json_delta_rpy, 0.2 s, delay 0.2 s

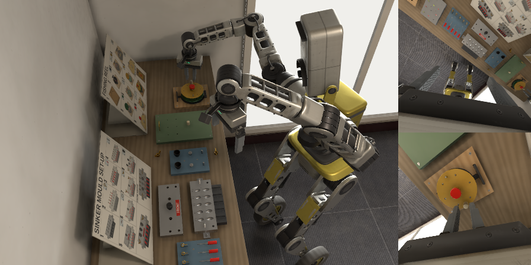R 213 -620 922, 0 0 -100, 73 -69 0, 24. L 446 41 1303, 0 0 -100, 0 -100 0, 110. Base. Camera 861 649 2166, -31 -58 -76, -86 50 -3

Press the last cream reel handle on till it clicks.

{"right": {"position": {"x": 11.7, "y": 17.3, "z": 1.1}, "rotation": {"roll": -0.1, "pitch": -0.1, "yaw": 23.2}}}
